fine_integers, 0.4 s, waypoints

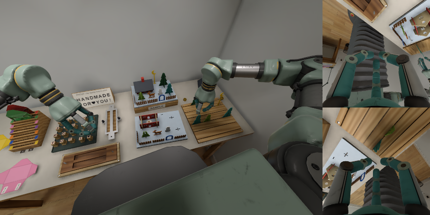R 391 -359 150, -7 1 -100, -99 -11 7, 25, tips 0 -20 146, 17 10 146, -18 11 147. L 398 157 244, -43 -36 -83, 86 -44 -25, 14, tips 0 15 147, 13 -7 146, -13 -7 147. Base. Head -20 52. Camera 96 -27 670, 58 -21 -79, -34 -94 0
39086,-35943,15019,23018,-20711,-939,2492,0,-2045,14610,1731,999,14635,-1806,1061,14696,39813,15748,24398,24534,16221,-8938,1436,0,1540,14652,1323,-744,14650,-1304,-733,14659,0,0,0,-3490,9070

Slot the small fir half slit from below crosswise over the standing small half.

38406,-44562,10452,20815,-22694,-1015,2535,0,-2054,14610,1715,1043,14614,-1822,1048,14654,39828,15727,24398,24542,16225,-8936,1436,0,1600,14619,1352,-751,14674,-1325,-747,14683,-2,-12,-2,-3484,9072
